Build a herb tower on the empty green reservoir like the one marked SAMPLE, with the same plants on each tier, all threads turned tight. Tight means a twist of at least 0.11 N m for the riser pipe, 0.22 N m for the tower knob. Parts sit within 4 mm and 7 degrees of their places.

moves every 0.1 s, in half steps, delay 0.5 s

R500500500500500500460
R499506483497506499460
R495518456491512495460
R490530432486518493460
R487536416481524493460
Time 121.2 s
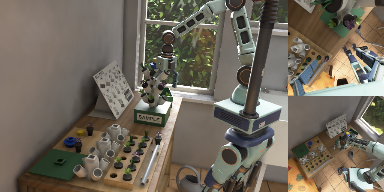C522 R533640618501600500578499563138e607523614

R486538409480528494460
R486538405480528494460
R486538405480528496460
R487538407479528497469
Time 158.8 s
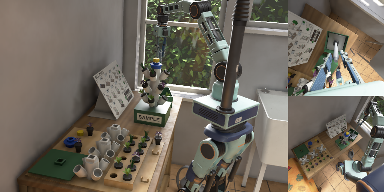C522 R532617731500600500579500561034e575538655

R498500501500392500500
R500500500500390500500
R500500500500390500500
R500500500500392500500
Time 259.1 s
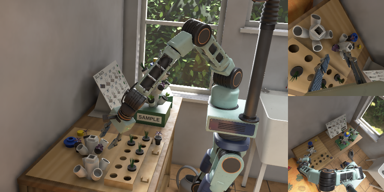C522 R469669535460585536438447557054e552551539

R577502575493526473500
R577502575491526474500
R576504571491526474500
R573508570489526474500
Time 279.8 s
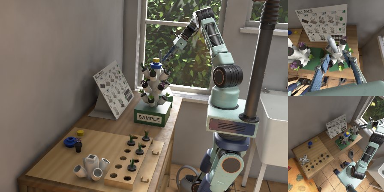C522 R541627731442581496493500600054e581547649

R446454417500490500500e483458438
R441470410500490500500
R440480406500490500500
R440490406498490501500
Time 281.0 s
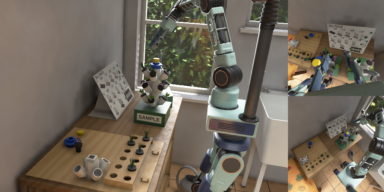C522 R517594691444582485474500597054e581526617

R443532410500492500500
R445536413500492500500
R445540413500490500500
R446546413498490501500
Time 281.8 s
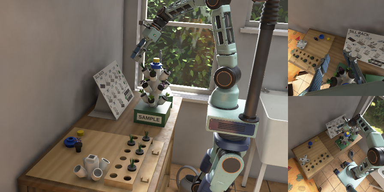C522 R490605648447582478462499592054e584521602

R453566425500494500500
R453566425500494500500
R454566427500492500500e446522496
R451568426500492500500
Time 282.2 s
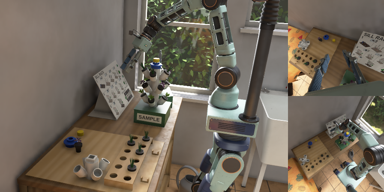C522 R479616630448582475456500590054e579522600

R452568428501494502500
R454568427501492502500
R453568425500492500500
R454566427500492500500
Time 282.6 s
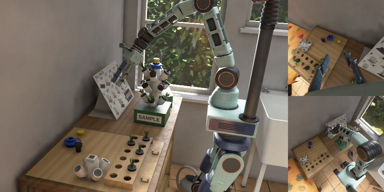C522 R468631613450582472451500587054e570525600

R453566425499494503500
R453568425499494503500
R454566427500492500500
R451566426500492500500e440556474
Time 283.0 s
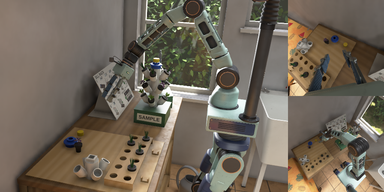C522 R458646597452582469446500584054e557531599

R452566428501492502500e441560472
R459558438501494502500
R469542454501496502500
R483522476
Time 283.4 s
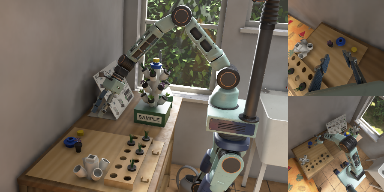C522 R448661581454582466441501581054e544541598

R493506492
hold
R501498502
hold
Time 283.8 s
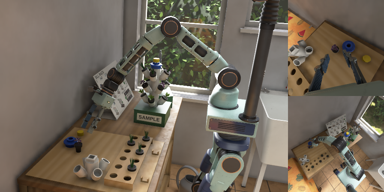C522 R439673567456582464437500578054e532553592

hold
hold
R491518493
R480538486
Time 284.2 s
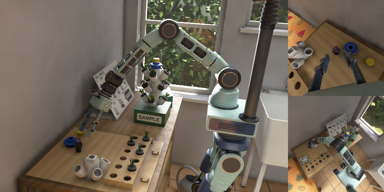C522 R437676564456582464436500577054e530557591

R474550479499500498500
R474548479
R481538483
R488526489
R492512496
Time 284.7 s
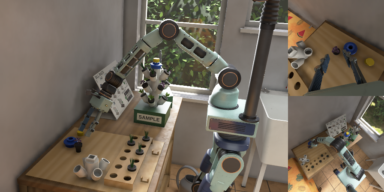C522 R436677564455582464436500577054e529558591

R497502499
hold
R500500500500500500483
R500500500
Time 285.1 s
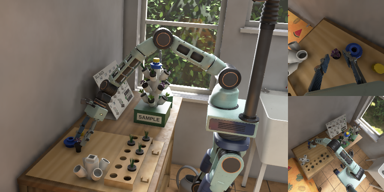C522 R431687560457582463436501577054e523567589

hold
hold
R500500500500500500497
hold
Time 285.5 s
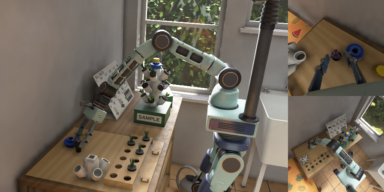C522 R430689559456582463436501577054e522569588

hold
R499470504
R501442510
R505424528502500499500
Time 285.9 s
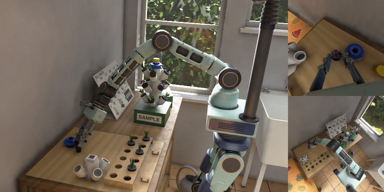C522 R430689559456582463436501577039e522569588

R511424545505502496500
R512424559507502495500e533450486
R515426567506500494500e531456491
R517428574506500494500
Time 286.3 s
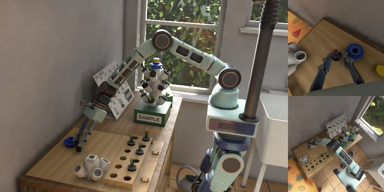C522 R430687559456582463436501577038e523567588

R516428577508502493500
R516428577508502493500
R516426577508500493500
R516430577508500493500
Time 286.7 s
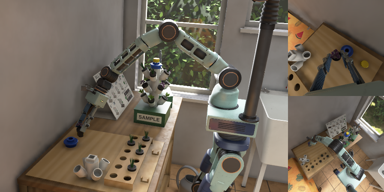C522 R432670568457584466437499578038e530556586

R515428580509502495500
R516428577507502495500
R517428574506502494500
R519430580508502493500
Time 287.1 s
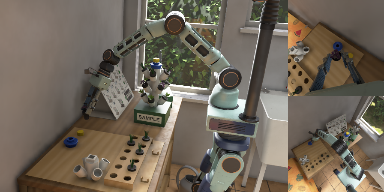C522 R436654585461587471438498578038e536547587

R522434581508500493500e509494514
R525440584508500493500
R528446586506502494500
R531448591507502495500
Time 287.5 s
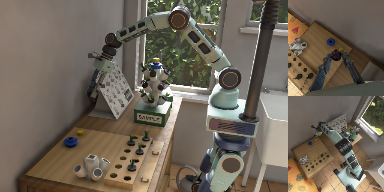C522 R440638601464590477438496579038e541542591

R536454591509502495500
R540460590508502493500
R540466592506502494500
R543474593506500494500
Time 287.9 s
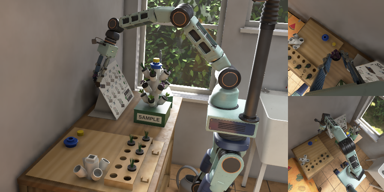C522 R445624619469593482439495579038e544540594

R547478594507500495500
R549480593507502495500e502508531
R549482593507502495500
R549486593506500494500
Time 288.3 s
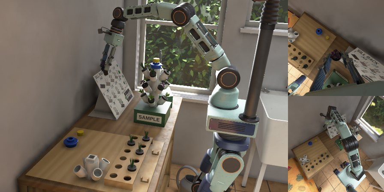C522 R453613639473595488440493580038e546540601

R554490594506502494500
R557496592507502495500
R562504587509502495500
R567516583508502493500
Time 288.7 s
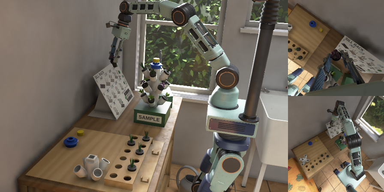C522 R463608659476597493440491580038e547541609

R567526576506500494500
R571538571507500495500
R572544562509502495500
R575552552509502495500e511490500
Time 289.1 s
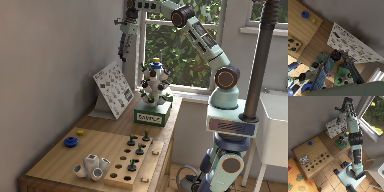C522 R473606677480598496441491580038e548544618

R575560546506502494500
R573566540506502494500
R572566536507502495500
R562556527507500495500
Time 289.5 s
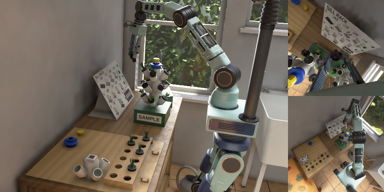C522 R489611696484599502440489580038e552544624

R548544522505500496500
R525526512
hold
hold
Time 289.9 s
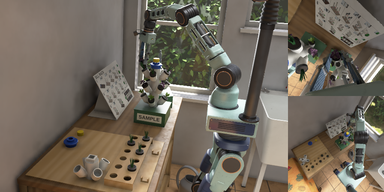C522 R503622706488599506441487580038e554543625

R500498500
hold
hold
hold
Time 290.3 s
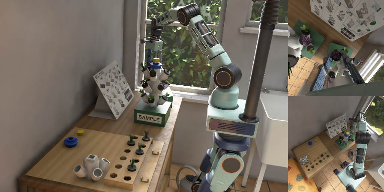C522 R516634711490599510441486579038e556542626

R506512506501500497500
R512526515
R515534518
R514530516
R513524512
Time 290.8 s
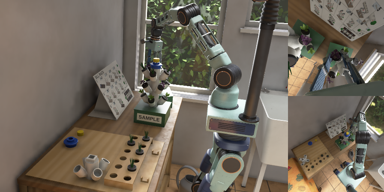C522 R516634711490599510441486579038e556542626

R508518510
R504510505
R500502500500500500516
hold
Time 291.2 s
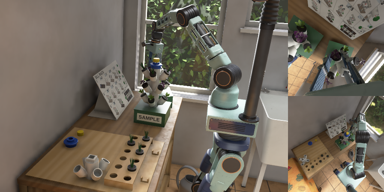C522 R518639714491599511441486579038e556544629

R500500500
hold
hold
hold
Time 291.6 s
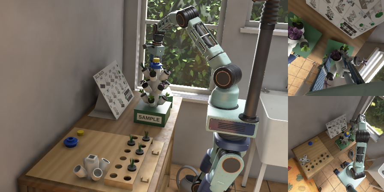C522 R520642716491599511441486579038e556546631

R503472497
R506442494
R512422492e516474478
R516418492e517474477
R523410492e525472481
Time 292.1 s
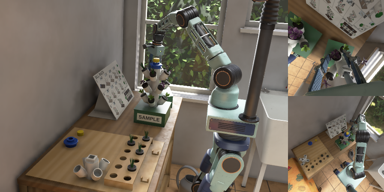C522 R520642716491599511441486579054e556546631

R530404494e528472484
R536398494e531474485
R536400494e530478488
R539396495e529482492
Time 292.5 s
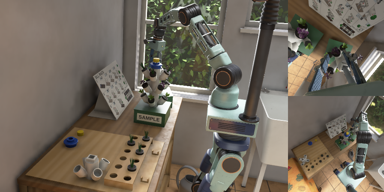C522 R521632715491599511441486579054e558542628

R539396495e526484495
R530414496e519490500
R524434496e514496504
R513464500
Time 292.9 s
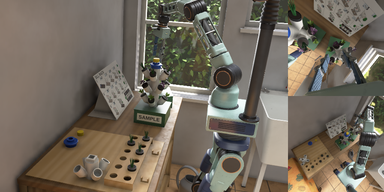C522 R527611713491599511441486579054e564535624

R504488501
hold
hold
hold
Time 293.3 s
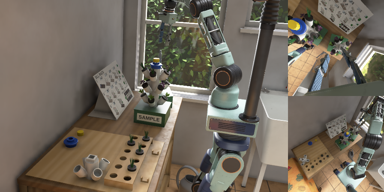C522 R535589712491599511441486579054e570532622

B500503500
B500508500
B500514500
B500520500
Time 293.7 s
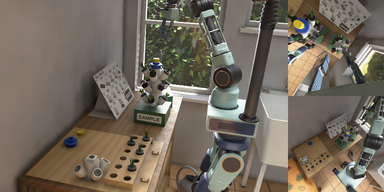C522 R537585712491599511441486579054e571532623

R499500498 B500525500
B500529500
B500532500
B500534500
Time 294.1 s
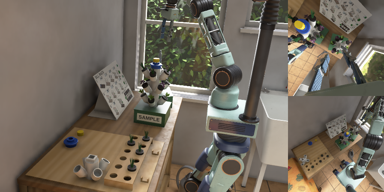C522 R536585710491599511441486579054e570532621

B500536500
B500536500
B501534500
B501532499
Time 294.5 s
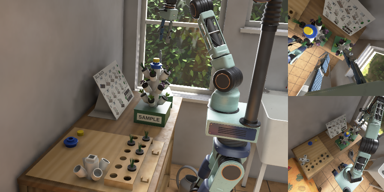C522 R534585699491599511441486579054e568532611

B500530499
B500526500
B500522500
B500517500
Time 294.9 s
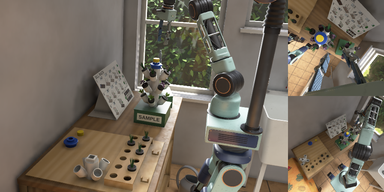C522 R530585683491599511441486579054e564532596

B500511500
hold
hold
hold
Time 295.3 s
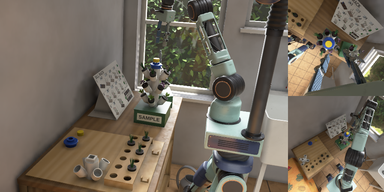C522 R527585672491599511441486579054e561532584

hold
hold
R493514473497496503500
R483528445493494505500
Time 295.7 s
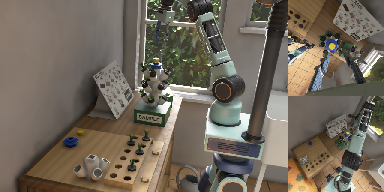C522 R526585668491599511441486579054e560532578

R477536421492492507500
R473542412490490508500
R473546410488488508500
R472548408487488506500
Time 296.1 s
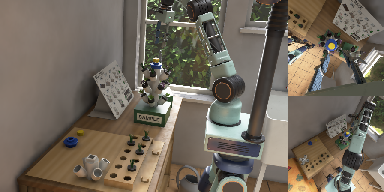C522 R526585668491599511441486579054e560532579

R472548408487490506500
R473550410488490508500
R475554416486488509500
R475558417486488507500
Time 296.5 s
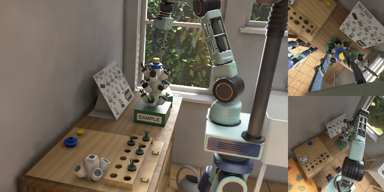C522 R521594650485599503436488576054e565526569

R474564420487490506500
R477568421487488506500
R481572426486488507500
R480576431486488507500
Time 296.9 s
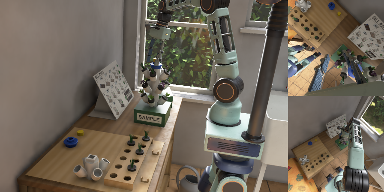C522 R515605631479598493431490571054e571522561

R480580437485488505500
R480582437485488505500
R482586443487490506500e456518520
R485586444487490506500e450522522
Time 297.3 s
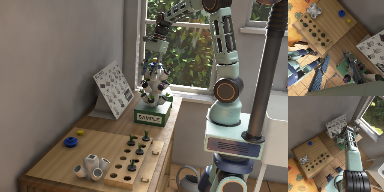C522 R510619613475595482425493566054e572521558

R485586444487488505500
R483588445485488505500
R483588445485490505500
R485586444487490505500
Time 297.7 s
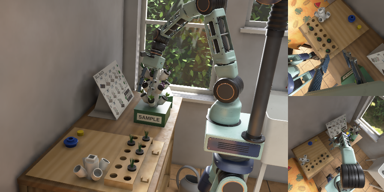C522 R505637599473591469420496559054e567523561

R488572453489490506500
R489554463491492505500
R495530480
hold
